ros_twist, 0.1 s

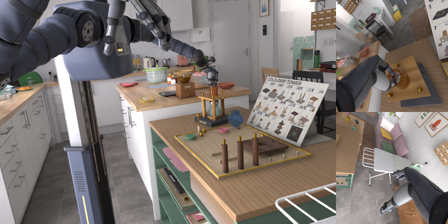R 374 -500 499, 0 0 -100, 100 0 0, 96, tips 15 -12 123, 21 106 124, 4 106 125, -13 107 122, -28 104 102. L 397 674 226, 0 1 -100, -60 -80 -1, 4, tips 16 -33 124, 16 -57 126, 6 -46 63, -10 -43 56, -22 -42 51. Base. Camera 564 -992 496, -27 93 -24, 96 25 -9

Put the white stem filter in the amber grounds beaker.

right_twist: {linear: {x: 0.000, y: 0.000, z: 0.000}, angular: {x: 0.00, y: 0.00, z: 0.00}}
right_gripper: {position: 0.096}
right_thumb: {thumb_x: 0.000, thumb_y: 0.000, thumb_z: 0.000}
right_index: {index_x: 0.000, index_y: 0.000, index_z: 0.000}
right_middle: {middle_x: 0.000, middle_y: 0.000, middle_z: 0.000}
right_ring: {ring_x: 0.000, ring_y: 0.000, ring_z: 0.000}
right_little: {little_x: 0.000, little_y: 0.000, little_z: 0.000}
left_twist: {linear: {x: 0.001, y: 0.001, z: 0.012}, angular: {x: 0.00, y: 0.00, z: 0.00}}
left_gripper: {position: 0.005}
left_thumb: {thumb_x: 0.010, thumb_y: 0.021, thumb_z: 0.000}
left_index: {index_x: -0.002, index_y: -0.023, index_z: 0.002}
left_middle: {middle_x: 0.000, middle_y: 0.000, middle_z: 0.000}
left_ring: {ring_x: 0.000, ring_y: 0.000, ring_z: 0.000}
left_little: {little_x: 0.000, little_y: 0.000, little_z: 0.000}
cmd_vel: {linear: {x: 0.000, y: 0.000}, angular: {z: 0.00}}
